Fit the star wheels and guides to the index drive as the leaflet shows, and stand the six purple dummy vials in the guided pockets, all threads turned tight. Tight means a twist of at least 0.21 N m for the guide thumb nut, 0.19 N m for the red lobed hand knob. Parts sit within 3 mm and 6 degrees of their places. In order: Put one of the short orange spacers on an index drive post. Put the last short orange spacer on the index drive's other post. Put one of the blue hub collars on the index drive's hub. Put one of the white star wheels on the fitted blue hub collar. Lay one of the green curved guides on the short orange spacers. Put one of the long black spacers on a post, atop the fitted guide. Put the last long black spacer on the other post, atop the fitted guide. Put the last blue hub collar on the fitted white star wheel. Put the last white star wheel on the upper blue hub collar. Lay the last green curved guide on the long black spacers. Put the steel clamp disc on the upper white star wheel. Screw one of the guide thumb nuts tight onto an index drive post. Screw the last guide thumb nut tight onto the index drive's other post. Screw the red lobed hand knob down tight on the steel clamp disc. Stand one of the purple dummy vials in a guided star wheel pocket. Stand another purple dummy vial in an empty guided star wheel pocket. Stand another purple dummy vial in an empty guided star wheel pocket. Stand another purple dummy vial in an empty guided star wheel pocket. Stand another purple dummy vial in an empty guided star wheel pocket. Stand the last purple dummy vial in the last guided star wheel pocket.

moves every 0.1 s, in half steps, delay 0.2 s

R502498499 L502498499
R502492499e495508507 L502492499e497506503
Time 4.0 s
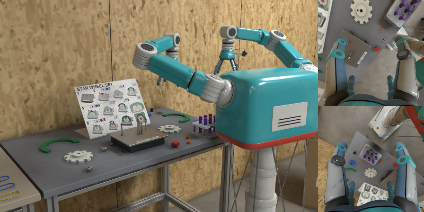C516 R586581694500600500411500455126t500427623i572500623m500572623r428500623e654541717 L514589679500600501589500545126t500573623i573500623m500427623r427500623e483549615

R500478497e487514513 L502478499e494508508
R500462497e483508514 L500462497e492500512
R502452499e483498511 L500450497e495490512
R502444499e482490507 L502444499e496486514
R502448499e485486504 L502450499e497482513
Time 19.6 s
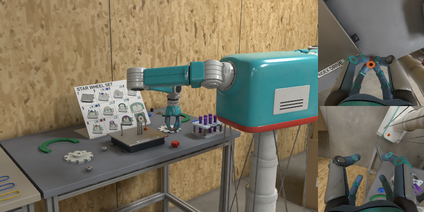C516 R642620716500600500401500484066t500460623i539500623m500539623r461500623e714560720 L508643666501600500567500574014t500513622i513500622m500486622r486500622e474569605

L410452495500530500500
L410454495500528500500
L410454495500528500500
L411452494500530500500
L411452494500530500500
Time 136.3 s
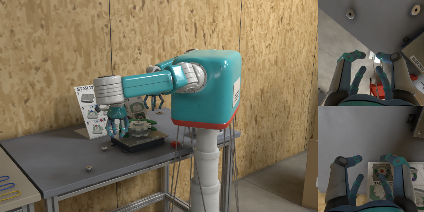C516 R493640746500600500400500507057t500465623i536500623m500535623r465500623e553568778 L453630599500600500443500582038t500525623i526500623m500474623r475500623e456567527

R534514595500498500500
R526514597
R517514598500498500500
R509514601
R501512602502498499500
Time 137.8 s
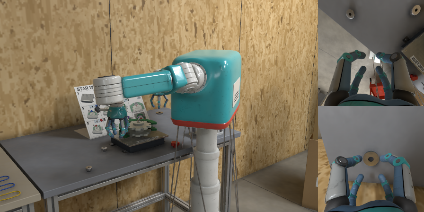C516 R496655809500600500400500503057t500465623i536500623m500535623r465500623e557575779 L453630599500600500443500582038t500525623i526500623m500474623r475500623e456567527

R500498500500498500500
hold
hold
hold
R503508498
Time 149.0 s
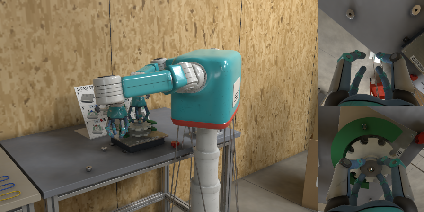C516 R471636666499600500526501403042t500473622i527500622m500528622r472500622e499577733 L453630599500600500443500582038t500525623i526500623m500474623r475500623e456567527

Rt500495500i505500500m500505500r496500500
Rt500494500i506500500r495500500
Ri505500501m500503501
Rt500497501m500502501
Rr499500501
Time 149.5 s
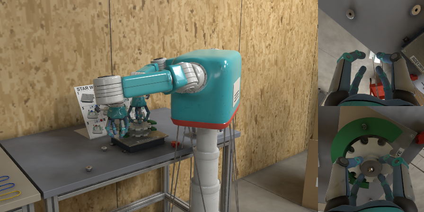C516 R471636666499600500526501403054t500466622i534500623m500534623r466500623e499577733 L453630599500600500443500582038t500525623i526500623m500474623r475500623e456567527

hold
hold
R500480500
R502460503
R516448521500506500500
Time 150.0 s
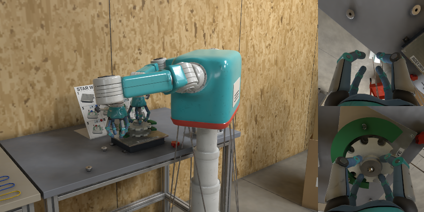C516 R471634666499600500526501403056t500465623i534500623m500535623r466500623e499576733 L453630599500600500443500582038t500525623i526500623m500474623r475500623e456567527

R530450543500512500500
R542468566500518500500
R551492581500522500500
R557504587500524500500
R556504588500524500500
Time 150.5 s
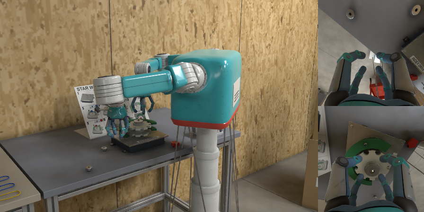C516 R480626679499600500513500401056t500465623i534500623m500535623r466500623e506572747 L453630599500600500443500582038t500525623i526500623m500474623r475500623e456567527

R556502588501524497500
R556504588501524497500
R556504588500524500500e591480568
R557504589500524500500e598476561
R559502588502524499500
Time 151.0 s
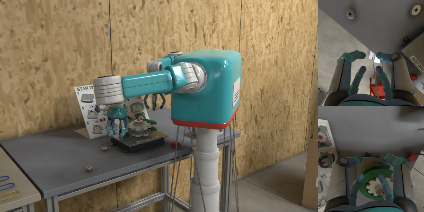C516 R496627706499600500488500401056t500465623i534500623m500535623r466500623e528570768 L453630599500600500443500582038t500525623i526500623m500474623r475500623e456567527

R557502587500524500500
R556504588499524498500
R556504588501524497500
R556502588502524499500
R556502588500524500500
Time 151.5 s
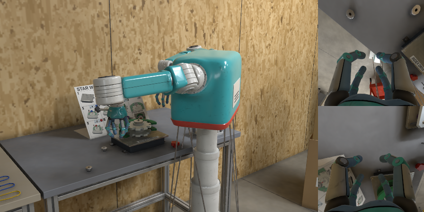C516 R509629728500600500468500405056t500465623i534500623m500535623r466500623e559562780 L453630599500600500443500582038t500525623i526500623m500474623r475500623e456567527

R554504584500524500500
R548502576500522500500
R536500557500516500500
R525500539502510499500
R513500520
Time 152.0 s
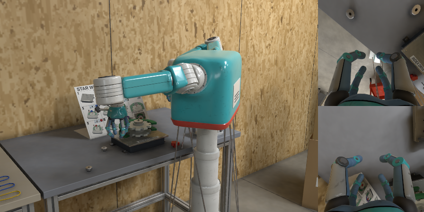C516 R523630750499600500448499414056t500465623i534500623m500535623r466500623e584550778 L454630599500600500443500582038t500525623i526500623m500474623r475500623e456567527

hold
R502498499
hold
hold
B494500494
B483500483
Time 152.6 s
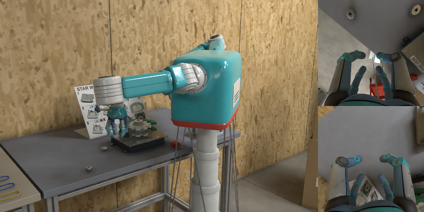C516 R524630752500600500448500415056t500465623i534500623m500535623r466500623e586549777 L453630599500600500443500582038t500525623i526500623m500474623r475500623e456567527

B472501470
R512494497 L511494498 B462500458
L504496499 B452500448
B445500436
R503498500500502500500 B439500428
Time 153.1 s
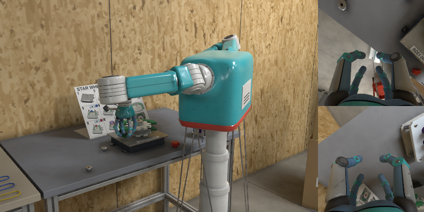C516 R556630745500600500438500422056t500465623i534500623m500535623r466500623e616549765 L468630602500600500453500588038t500525623i526500623m500474623r475500623e461567530

L503498500 B436499420
B435499415
R501498499 B436499409
L499498501 B440499409
B446499414
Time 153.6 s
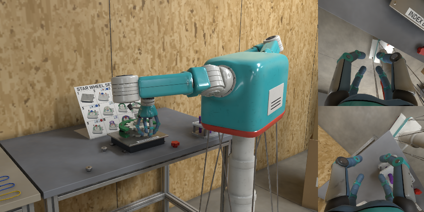C516 R610630726500600500422500437056t500465623i534500623m500535623r466500623e671548733 L493630605500600500473500596038t500525623i526500623m500474623r475500623e472567535

B453498422
B462498434
R497498501 B473497448
R495498501 B484497461
L497500501 B499496470
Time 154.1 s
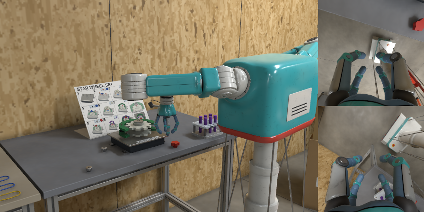C516 R642630709500600500413500450056t500465623i534500623m500535623r466500623e708548703 L508630608500600500488500599038t500525623i526500623m500474623r475500623e477567544

B516496469
R497500505 B532497467
B543498465
B548498457
B547498456
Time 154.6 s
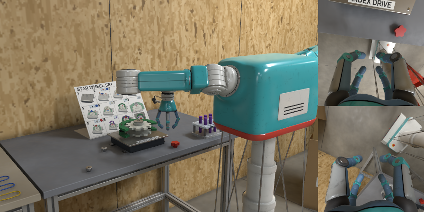C516 R653630715500600500406500465056t500465623i534500623m500535623r466500623e717549698 L504630637500600500505500600038t500525623i526500623m500474623r475500623e465567573

B539497468
B525496487
R501496494
L503494488
L503494490
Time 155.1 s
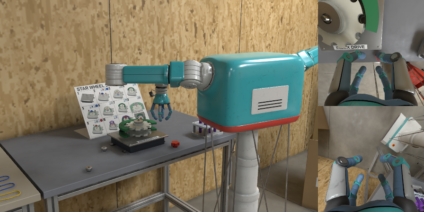C516 R655631723500600500403500474056t500465623i534500623m500535623r466500623e719549698 L500631659500600500514500599038t500525623i526500623m500474623r475500623e454567604

hold
hold
R498498501500498500500
hold
hold
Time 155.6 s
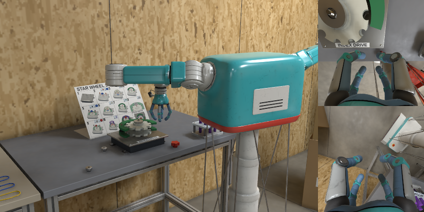C516 R655630723500600500404500473056t500465623i534500623m500535623r466500623e718549699 L500630658500600500514500599038t500525623i526500623m500474623r475500623e454567603

hold
hold
B500500500 E505500
E523500
E553500
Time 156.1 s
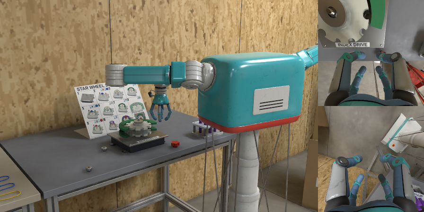C516 R655630722500600500404500473056t500465623i534500623m500535623r466500623e718549699 L500630657500600500514500599038t500525623i526500623m500474623r475500623e454567602

E587500
E616500
E634500
E640500
E632500
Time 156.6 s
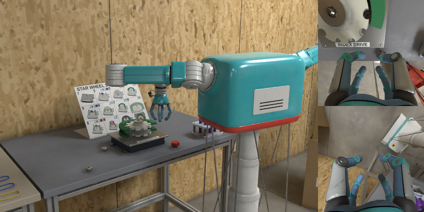C516 R655630722500600500404500473056t500465623i534500623m500535623r466500623e718549699 L500630657500600500514500599038t500525623i526500623m500474623r475500623e454567603

E611500
E579500
hold
hold
hold
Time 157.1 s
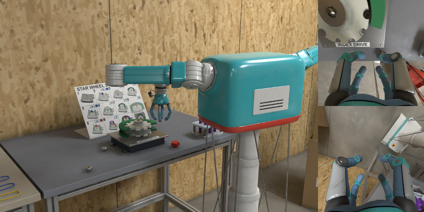C516 R655630722500600500404500473056t500465623i534500623m500535623r466500623e718549699 L500630657500600500514500599038t500525623i526500623m500474623r475500623e454567603

hold
hold
hold
hold
L486500487500488500500
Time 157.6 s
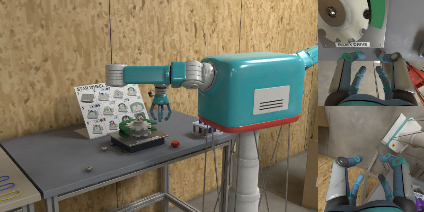C516 R655630722500600500404500473056t500465623i534500623m500535623r466500623e718549699 L500630657500600500514500599038t500525623i526500623m500474623r475500623e454567603

L469504471500474500500
L452508453500458500500
L436512441500446500500
L425514431500438500500
L422514428500434500500
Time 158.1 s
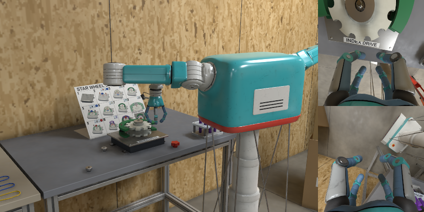C516 R655630722500600500404500473056t500465623i534500623m500535623r466500623e718549699 L490633649500600500484500599038t500525623i526500623m500474623r475500623e453563588

L422514428501432502500
L422514428499432502500
L422514428498434501500
L422514428500434500500
L422514428500432500500
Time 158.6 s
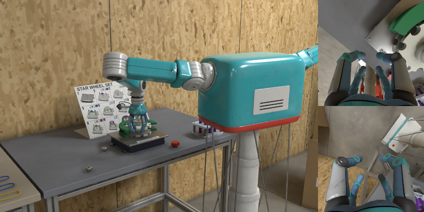C516 R655630722500600500404500473056t500465623i534500623m500535623r466500623e718549699 L469637629500600500428500570038t500525623i526500623m500474623r475500623e459551566

L422514428500432500500
L422514428501434502500
L422514428499434502500
L422514428498434501500
L422514428500434500500
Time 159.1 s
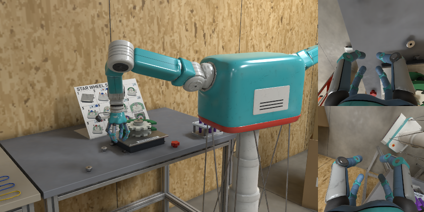C516 R655630722500600500404500473056t500465623i534500623m500535623r466500623e718549699 L447642610500600500401500513038t500525623i526500623m500474623r475500623e465542557

L423514430500432500500
L423516430499434502500
L428520432499438502500
L437522442500446500500
L462526465500466500500
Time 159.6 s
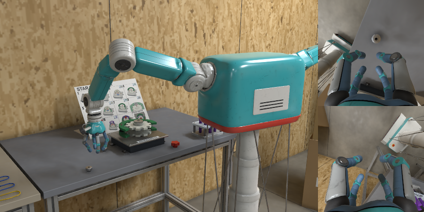C516 R655630722500600500404500473056t500465623i534500623m500535623r466500623e718549699 L426647591500600500412500453038t500525623i526500623m500474623r475500623e465543556

L486528485
L498520494500498500500
L499508498
L500500500
hold
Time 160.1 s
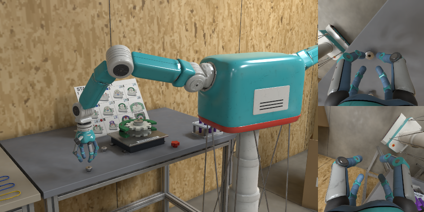C516 R655630722500600500404500473056t500465623i534500623m500535623r466500623e718549699 L421653586501600500420501439038t500525623i526500623m500474623r475500623e463548558

hold
L500498500
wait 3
L504510501500494500500
L507522502500490500500
L507536502500490500500
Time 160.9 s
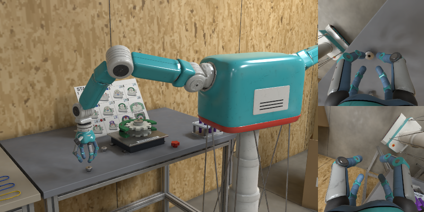C516 R655630722500600500404500473056t500465623i534500623m500535623r466500623e718549699 L421654586500600500421500438038t500525623i526500623m500474623r475500623e463548558

L507542502500492500500
L504534501
L502520499t500496500i497500500m500504500r504500500
L502510499t500495500i496500500m500505500
L500504500t500495500i496500500r505500500
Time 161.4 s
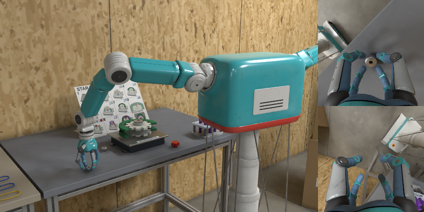C516 R655630722500600500404500473056t500465623i534500623m500535623r466500623e718549699 L422663587501600500425501434036t500525623i525500623m500475623r475500623e460554560

L499500498t500495500i496500500m500505500r505500500
Lt500496500i496500500m500505500r505500500
Li496500500
Lt500496498i495500498m500505498r505500498
L500496500t500491496i489500495m500512494r512500494
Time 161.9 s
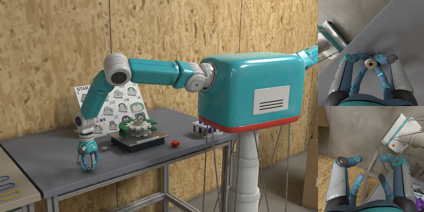C516 R655630722500600500404500473056t500465623i534500623m500535623r466500623e718549699 L422664587500600500425500434024t500518624i519500623m500481624r481500623e460555560

L500482500t500489494i487500493m500515492r515500492
L503466503t500491495i489500494m500513493r513500493
L512452522i489500495r512500494
L525446545t500491495i488500494m500514493r513500493
L537450569t500489495i486500493m500517492r516500492
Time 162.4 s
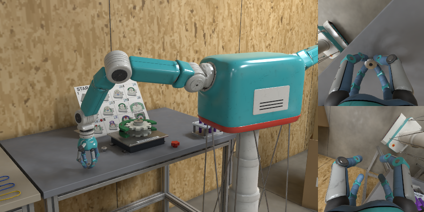C516 R655630722500600500404500473056t500465623i534500623m500535623r466500623e718549699 L424656590500600500425500434021t500517622i517500622m500482622r483500622e462551559

L545458583500498500500t500488494i484500492m500518491r517500491
L549464588t500487494m500519490r518500491
L551466590m500518490
L551464590500500500500t500488494r517500491
L549464590i485500492m500517491e485514529
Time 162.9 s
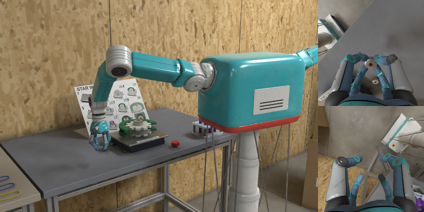C516 R655630722500600500404500473056t500465623i534500623m500535623r466500623e718549699 L436647610500600500425500433020t500516622i517500622m500483622r483500622e461548560

L549464590t500489494i486500493r516500492e483516536
L551464590m500516492r515500492
L551464588
L551464588
L551464588502498499500
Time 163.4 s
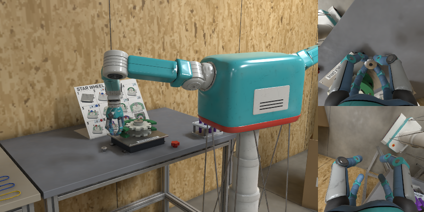C516 R655630722500600500404500473056t500465623i534500623m500535623r466500623e718549699 L451636637500600500425500433021t500516622i517500622m500483622r483500622e457553570

L551464590
L551464590
L551464588
L551464588e497516590
L551464588e504508592
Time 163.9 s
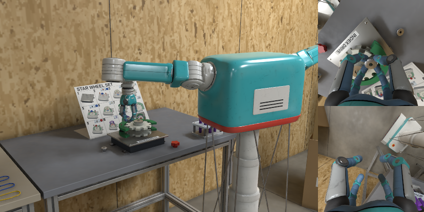C516 R655630722500600500404500473056t500465623i534500623m500535623r466500623e718549699 L465627662500600500426500433021t500516622i517500622m500483622r483500622e453560589

L551464590500498500500
L550472586
L543500573
L533532553
L518542528
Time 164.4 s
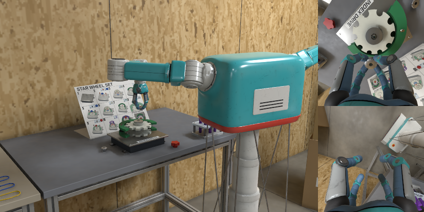C516 R655630723500600500404500473056t500465623i534500623m500535623r466500623e718549699 L476622683500600500426500432021t500516622i517500622m500483622r483500622e456564613

L506534507
L499520498
L499506498
L502500499
hold
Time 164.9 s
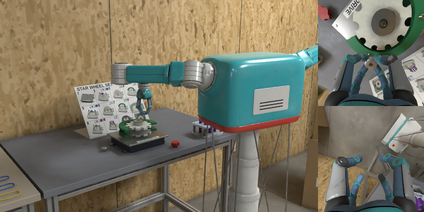C516 R655630722500600500404500473056t500465623i534500623m500535623r466500623e718549699 L478630686500600500426500432021t500516622i517500622m500483622r483500622e458568617

L499498498
hold
hold
hold
L504510499
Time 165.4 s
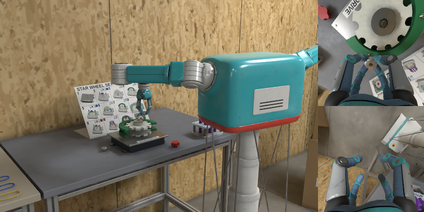C516 R655630722500600500404500473056t500465623i534500623m500535623r466500623e718549699 L478630686500600500426500432021t500516622i517500622m500483622r483500622e458568617

L506522498
L506526498
L504522499500508500500
L504512499500548500500i487500494
L502504499500590500500
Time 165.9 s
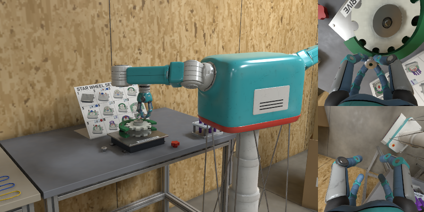C516 R655630722500600500404500473056t500465623i534500623m500535623r466500623e718549699 L479636687500600500422500437020t500516622i517500622m500483622r483500622e458571618

L499500498501610498500t500488494i485500493m500518491r517500491
L499500498501616498500t500486492i482500491m500521488r520500489
L499500498500616500500t500484491i480500489m500523486r522500487
L499500498500616500500t500483490i479500488m500524485r523500486
L499500498502616499500
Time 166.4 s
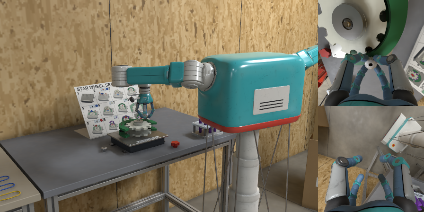C516 R655630722500600500404500473056t500465623i534500623m500535623r466500623e718549699 L479636687500600500406500535020t500516622i517500621m500483622r483500622e458571618

L499500498502614499500e501494502
L499500498500614500500i479500488m500525485r524500485
L499500498500616500500
L499500498502616499500t500482490i478500488m500526484r525500485
L499500498502614499500
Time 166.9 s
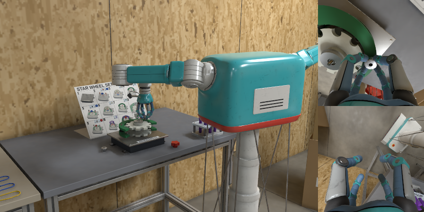C516 R655630722500600500404500473056t500465623i534500623m500535623r466500623e718549699 L480636687500600500476500597020t500516622i517500621m500483622r483500622e458570619

L499500498500614500500
L499500498500616500500
L499500498499616498500
L498500499499614498500t500483490i479500488m500525485r524500485
L498500499500614500500
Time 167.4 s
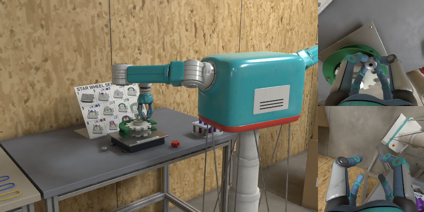C516 R655630722500600500404500473056t500465623i534500623m500535623r466500623e718549699 L480636687500600500574500567020t500516622i517500621m500483622r483500622e458570619

L498500499502614499500
L498500499502614499500
L498500499500616500500
L498500499500616500500e502494506
L498500499499614498500
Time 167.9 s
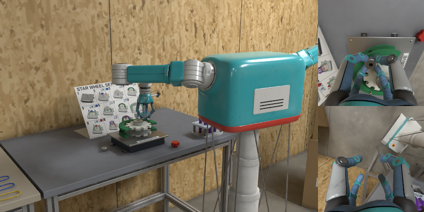C516 R655630722500600500404500473056t500465623i534500623m500535623r466500623e718549699 L480636686500600500594500467020t500516622i517500621m500483622r483500622e458569619

L498500499499614498500
L498500501500614500500
L500500500500616500500
L500500500502608499500
L500500500500568500500
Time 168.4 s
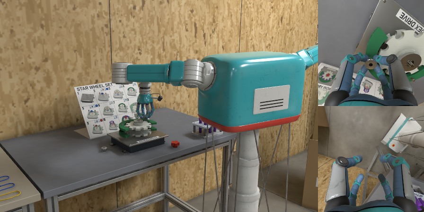C516 R655630722500600500404500473056t500465623i534500623m500535623r466500623e718549699 L480636686500600500506500400020t500516622i517500621m500483622r484500622e458568619

L500500500500524500500
hold
hold
L499498498500496500500t500491496i489500495m500513494r513500494
L499496498500494500500t500501500i499500500m500501500r501500500
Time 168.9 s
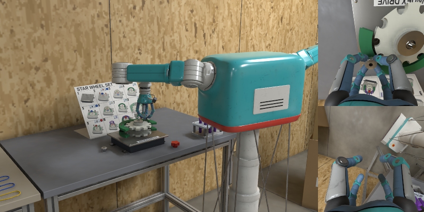C516 R655630722500600500404500473056t500465623i534500623m500535623r466500623e718549699 L479636686500600500486500401020t500516622i517500621m500483622r484500622e458568619

L499494498500492500500t500502500i501500500m500499500r499500500
L501494498500484500500t500503500i502500500m500498500r498500500
L501494498500446500500t500503499i503500499m500497499r497500499
L500496500500406500500t500503500i503500500m500497500r497500500
L500496500501386502500i503500500m500497500r497500500e501498504
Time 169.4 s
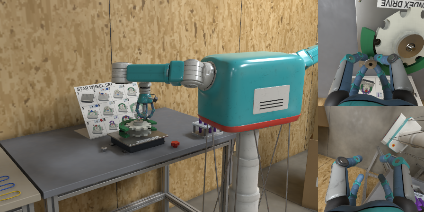C516 R655630722500600500404500473056t500465623i534500623m500535623r466500623e718549699 L480636686500600500516500401028t500520622i520500622m500479622r480500622e458568619

L502496499499382502500r498500500
L502496499500382500500t500502500r498500500
L499498498500382500500t500503501i502500501m500498501r498500501
L499498498500382500500r498500501
L502498499501382502500t500502501i502500501r498500501
